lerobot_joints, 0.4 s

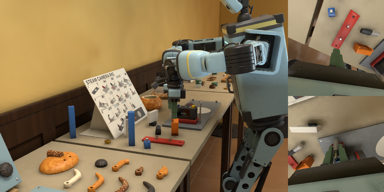R joints 98 6 -100 93 84 -80 104, 392 47 942, 0 0 -100, -27 -96 0, 17. L joints 108 76 -106 123 86 -80 49, 360 362 981, 0 -1 -100, 2 -100 1, 0. Torso joints 497. Base. Camera 294 1717 1376, 14 -97 -22, -99 -14 -2
{"right_j1.pos": 97.7, "right_j2.pos": 5.6, "right_j3.pos": -100.0, "right_j4.pos": 93.4, "right_j5.pos": 84.4, "right_j6.pos": -79.7, "right_j7.pos": 104.1, "right_grip.pos": 16, "left_j1.pos": 108.0, "left_j2.pos": 75.5, "left_j3.pos": -105.8, "left_j4.pos": 123.0, "left_j5.pos": 85.6, "left_j6.pos": -80.2, "left_j7.pos": 49.0, "left_grip.pos": 0, "t1.pos": 497.4, "forward.pos": 0.0, "left.pos": 0.0, "turn_left.pos": 0.0}

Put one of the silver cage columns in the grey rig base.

{"right_j1.pos": 97.8, "right_j2.pos": 5.5, "right_j3.pos": -100.0, "right_j4.pos": 93.1, "right_j5.pos": 84.4, "right_j6.pos": -79.8, "right_j7.pos": 103.4, "right_grip.pos": 26, "left_j1.pos": 108.1, "left_j2.pos": 75.5, "left_j3.pos": -105.8, "left_j4.pos": 123.0, "left_j5.pos": 85.6, "left_j6.pos": -80.2, "left_j7.pos": 48.9, "left_grip.pos": 0, "t1.pos": 497.3, "forward.pos": 0.0, "left.pos": 0.0, "turn_left.pos": 0.0}
